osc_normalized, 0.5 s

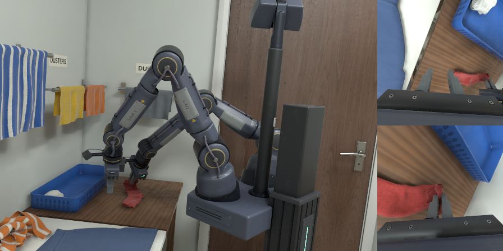R 570 135 60, 58 -12 -80, 79 -17 60, 6. L 366 397 135, 32 -19 -93, 79 -48 38, 33. Base. Camera -678 1130 552, 67 -73 -13, -73 -68 8

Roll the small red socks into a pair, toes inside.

[-0.097, 0.029, -0.060, -0.036, -0.140, -0.058, 0.88, 0.000, 0.000, 0.000, 0.000, 0.000, 0.000, 0.39, 0.000, 0.000, 0.000]
